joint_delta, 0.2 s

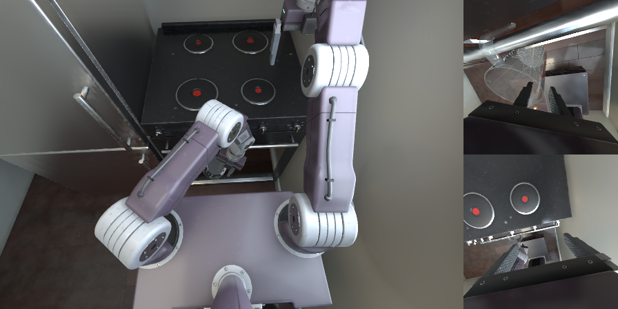R joints 3 47 23 0 110 -3, 516 -216 1199, 0 0 -100, 0 -100 0, 110. L joints -39 75 84 -18 36 30, 357 10 737, -7 29 -95, -43 -87 -24, 40. Torso joints 703. Camera 6 -5 1595, 45 -3 -89, -6 -100 0

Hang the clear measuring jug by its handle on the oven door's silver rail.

R500499501500499500500 L497484507505509497500
